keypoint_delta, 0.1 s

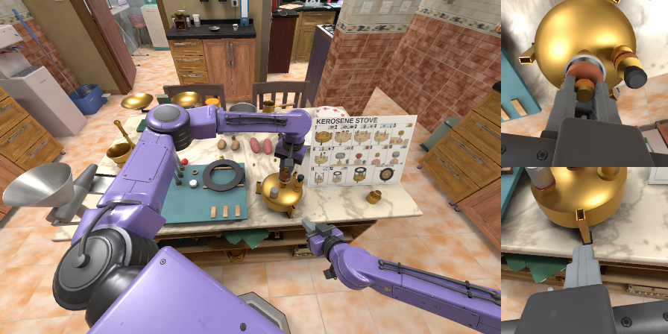R 192 598 263, -27 57 77, 95 0 33, 0. L 133 518 435, 0 100 0, 90 0 -44, 21. Base. Head 31 49. Camera 702, 0 75 66, 100 0 0

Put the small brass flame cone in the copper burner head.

L500507500496500502504500498 B500500500 E499500
